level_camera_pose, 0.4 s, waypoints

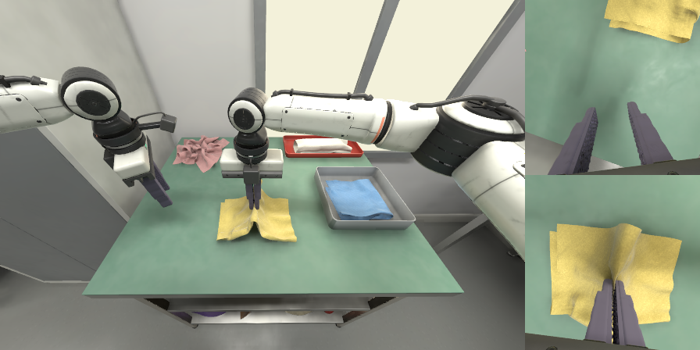R -22 382 296, 0 100 0, 100 0 -1, 3. L -255 347 299, 0 99 10, 45 9 -89, 42. Base. Head 0 43. Camera 456, 0 68 73, 100 0 0
R494596324500600500600500499003 L436587325500599510545509411042 B500500500 E500500

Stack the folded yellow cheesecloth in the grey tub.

R497577326500600500600500499005
